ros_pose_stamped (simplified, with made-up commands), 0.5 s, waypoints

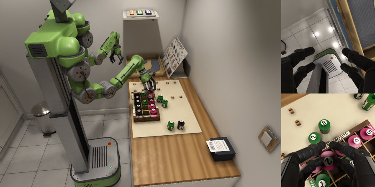R 548 20 152, 41 -28 -87, -56 -83 0, 6, tips 18 -12 145, 18 10 144, -18 16 145, -18 -16 145. L 310 524 137, 0 -1 -100, 85 -52 0, 54, tips 18 35 147, 18 -35 146, -18 -35 146, -18 35 147. Base. Camera 277 -1020 992, 13 76 -63, 99 -17 0
right_pose: {position: {x: 0.5480, y: 0.0202, z: 0.1517}, orientation: {x: 0.923, y: -0.284, z: 0.247, w: 0.076}}
right_gripper: {position: 0.0060}
right_thumb: {thumb_x: 0.0184, thumb_y: -0.0119, thumb_z: 0.1449}
right_index: {index_x: 0.0184, index_y: 0.0100, index_z: 0.1439}
right_middle: {middle_x: -0.0184, middle_y: 0.0162, middle_z: 0.1454}
right_ring: {ring_x: -0.0184, ring_y: -0.0160, ring_z: 0.1453}
left_pose: {position: {x: 0.3097, y: 0.5240, z: 0.1375}, orientation: {x: 0.872, y: 0.489, z: -0.003, w: 0.002}}
left_gripper: {position: 0.0539}
left_thumb: {thumb_x: 0.0184, thumb_y: 0.0350, thumb_z: 0.1466}
left_index: {index_x: 0.0184, index_y: -0.0349, index_z: 0.1462}
left_middle: {middle_x: -0.0184, middle_y: -0.0351, middle_z: 0.1461}
left_ring: {ring_x: -0.0184, ring_y: 0.0352, ring_z: 0.1467}
base: {forward: 0.0000, left: 0.0000, turn_left: 0.000}

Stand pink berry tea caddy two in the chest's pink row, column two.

right_pose: {position: {x: 0.5490, y: 0.0199, z: 0.1297}, orientation: {x: 0.924, y: -0.283, z: 0.246, w: 0.076}}
right_thumb: {thumb_x: 0.0184, thumb_y: -0.0118, thumb_z: 0.1446}
right_index: {index_x: 0.0184, index_y: 0.0098, index_z: 0.1437}
right_middle: {middle_x: -0.0184, middle_y: 0.0103, middle_z: 0.1436}
right_ring: {ring_x: -0.0184, ring_y: -0.0104, ring_z: 0.1435}
left_pose: {position: {x: 0.3094, y: 0.5244, z: 0.1373}, orientation: {x: 0.872, y: 0.489, z: -0.002, w: 0.002}}
left_gripper: {position: 0.0541}
left_thumb: {thumb_x: 0.0184, thumb_y: 0.0343, thumb_z: 0.1466}
left_index: {index_x: 0.0184, index_y: -0.0351, index_z: 0.1462}
left_middle: {middle_x: -0.0184, middle_y: -0.0353, middle_z: 0.1462}
left_ring: {ring_x: -0.0184, ring_y: 0.0348, ring_z: 0.1461}
base: {forward: 0.0001, left: -0.0001, turn_left: 0.001}
